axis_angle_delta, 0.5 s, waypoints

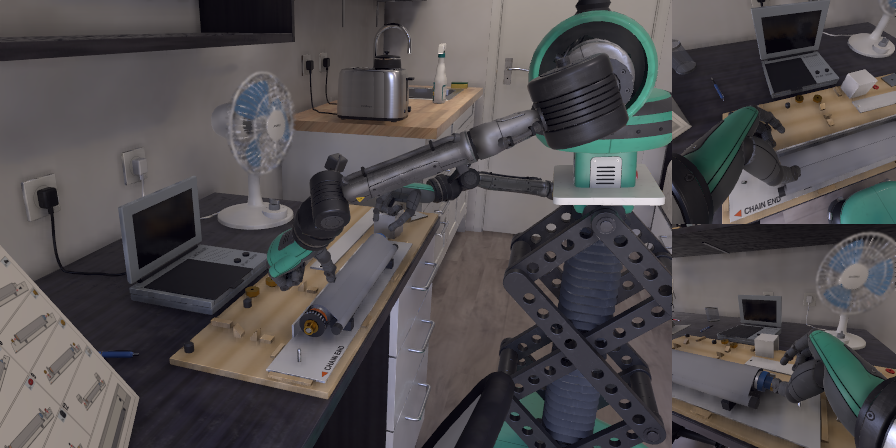R 417 77 91, 33 67 -66, 90 -2 43, 13, tips 15 27 124, 15 67 126, 6 43 73, -10 40 66, -22 39 59. L 439 471 117, -12 -53 -84, -99 -3 16, 39, tips 15 -10 124, 15 -84 125, 7 -43 74, -10 -41 66, -22 -39 60. Base. Camera 97 1270 511, 33 -89 -33, -94 -34 0

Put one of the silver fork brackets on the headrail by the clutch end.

right position: -0.1 -0.2 1.6; rotation: 0.39 0.85 0.35 0.1; gripper: 1.3; thumb: 0.0 0.0 0.0; index: 0.0 0.0 0.0; middle: 0.0 0.0 0.0; ring: 0.0 0.0 0.0; little: 0.0 0.0 0.0
left position: 5.9 -18.6 0.3; rotation: 0.93 -0.33 0.16 7.8; gripper: 3.9; thumb: 0.0 0.0 0.0; index: 0.0 0.0 0.0; middle: 0.0 0.0 0.0; ring: 0.0 0.0 0.0; little: 0.0 0.0 0.0
base: 0.0 0.0 0.0
